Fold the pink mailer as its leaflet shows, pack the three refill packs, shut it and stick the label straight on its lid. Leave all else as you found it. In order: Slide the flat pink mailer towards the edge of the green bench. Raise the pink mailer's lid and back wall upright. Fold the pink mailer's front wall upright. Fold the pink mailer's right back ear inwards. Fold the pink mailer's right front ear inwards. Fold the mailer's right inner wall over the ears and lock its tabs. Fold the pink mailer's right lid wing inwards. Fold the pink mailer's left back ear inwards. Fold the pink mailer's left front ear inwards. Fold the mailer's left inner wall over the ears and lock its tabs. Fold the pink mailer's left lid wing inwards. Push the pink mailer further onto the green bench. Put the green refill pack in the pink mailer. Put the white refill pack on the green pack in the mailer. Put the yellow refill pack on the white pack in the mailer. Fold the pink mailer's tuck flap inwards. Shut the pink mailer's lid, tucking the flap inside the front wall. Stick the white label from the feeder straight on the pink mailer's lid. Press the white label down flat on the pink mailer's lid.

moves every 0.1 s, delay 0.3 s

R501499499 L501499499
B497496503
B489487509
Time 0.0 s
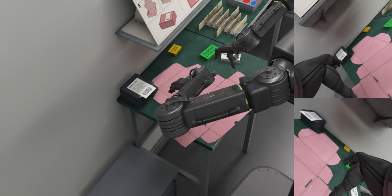C549 R563822578500600500428500569080t513490603i518589604m503590605r489590602l476588586e639748600 L514809521500600500572500431081t513510603i518411604m503410605r489410602l476412586e501741438

B479475517
B471464525
B465456530
B463454532
B465456530
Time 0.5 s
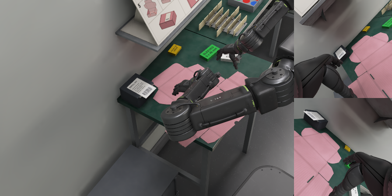C549 R566823577501600500426501568080t513490603i518589604m503590605r489590602l476588586e642748601 L518810519501600500574499432081t513510603i518411604m503410605r489410602l476412586e508741436

B470463526
R496501500 L496502500 B478473519
B489486510
R497500498
hold
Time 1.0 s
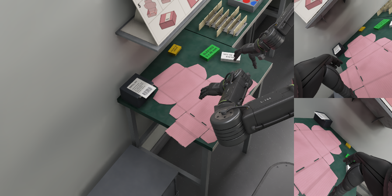C549 R586822575500600500420500560080t513490603i518589604m503590605r489590602l476588586e657748606 L544809512500600500580500440081t513510603i518411604m503410605r489410602l476412586e541741428

hold
hold
hold
hold
hold
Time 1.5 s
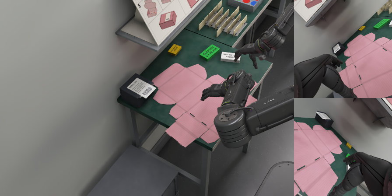C549 R586823575501600500419500558080t513490603i518589604m503590605r489590602l476588586e659748607 L546810511501600500581500442081t513510603i518411604m503410605r489410602l476412586e546742428

hold
hold
hold
hold
hold
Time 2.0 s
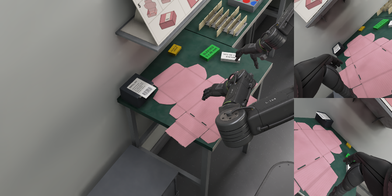C549 R587822575500600500419500558080t513490603i518589604m503590605r489590602l476588586e659748607 L547809511500600500581500442081t513510603i518411604m503410605r489410602l476412586e546742428

hold
Re500501501 L501499500e500502500
Re500503501 Le499503500
R501499500e501505502 Le499506499
R501498500e501507503 Le499507498
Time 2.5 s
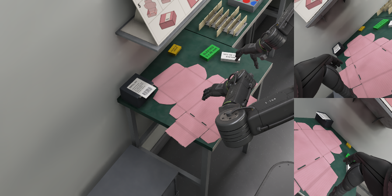C549 R587822575500600500419500558080t513490603i518589604m503590605r489590602l476588586e659748607 L547809511500600500581500442081t513510603i518411604m503410605r489410602l476412586e546741428

Re501508503 Le499509498
Re501509504 Le499511497
Re501511504 Le499512497
R501499499e502512504 L501499499e499514497
Re502513503 Le499514497
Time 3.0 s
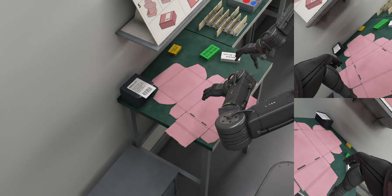C549 R587822575500600500419500558080t513490603i518589604m503590605r489590602l476588586e659750608 L547809511500600500581500442081t513510603i518411604m503410605r489410602l476412586e546744427

Re502512503 Le499514497
Re502512503 L501499500e499514498
Re501512503 Le499514498
Re501513503 Le499515498
Re501514503 Le500516498
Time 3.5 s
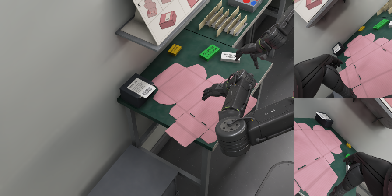C549 R587822575500600500419500558080t513490603i518589604m503590605r489590602l476588586e660755610 L547809511500600500581500442081t513510603i518411604m503410605r489410602l476412586e546750425

Re501513502 Le500515499
R501500500e501511502 Le500514499
Re501509501 L501500500e499512500
Re500508501 Le500510500
hold
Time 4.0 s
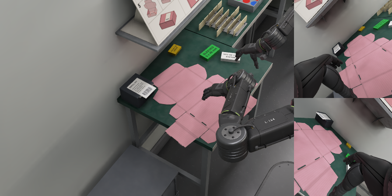C549 R587822575500600500419500558080t513490603i518589604m503590605r489590602l476588586e661761611 L547809511500600500581500442081t513510603i518411604m503410605r489410602l476412586e545756424

Re500505500 L501500499e499505500
hold
hold
hold
hold
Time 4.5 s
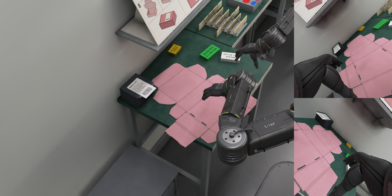C549 R587822575500600500419500558080t513490603i518589604m503590605r489590602l476588586e662764612 L547809511500600500581500442081t513510603i518411604m503410605r489410602l476412586e545760424

R500500499
R491499500501499502500
R472497501502496508500e490514496
R446493502504493514500e481530491
R424490506506492521500e476546485
R412488514508494525500e472558477
R413494526510498525500e475568469
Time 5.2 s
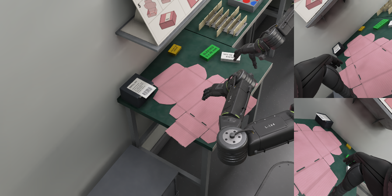C549 R586822575499600500418499558080t513490603i518589604m503590605r489590602l476588586e660765611 L547809511500600500581500442081t513510603i518411604m503410605r489410602l476412586e545760424

R427507539511504521500e480574461
R449524549512508514500e488572457
R473538551511511507500e496564457
R491543544509510502500e501550463
R501536530506508500500e502534473
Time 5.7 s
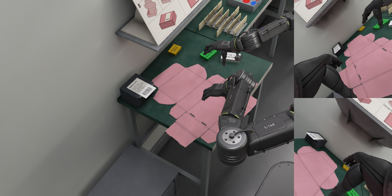C549 R552818580471595509418470549080t513489603i518589604m503590605r489590602l476588586e649788601 L547809511500600500581500442081t513510603i518411604m503410605r489410602l476412586e545760424

R503521515e502518484
hold
R502502501
hold
R501500501501500500500
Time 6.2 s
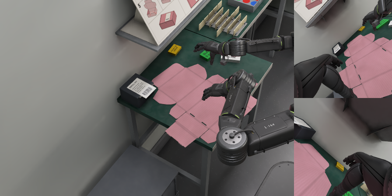C549 R542833599466591524427459555080t513489603i518589604m503590605r489590602l476588586e649807588 L547809511500600500581500442081t513510603i518411604m503410605r489410602l476412586e545760424

R501499500
R501499500 L498499505501502500500
L492499517502506501500e497506509
L483498534504511502500e495517518
L473498552508517504500e494527525
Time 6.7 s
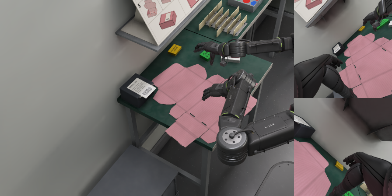C549 R542833599466591525427458554080t513489603i518589604m503590605r489590602l476588586e649808587 L547809511500600500581500442081t513510603i518411604m503410605r489410602l476412586e545760424

L462498565512521506500e495535531
L451500571515522508500e498544535
L442505569518520510500e504555536
L434515557519516512500e511562535
L430529540518510513500e519566530
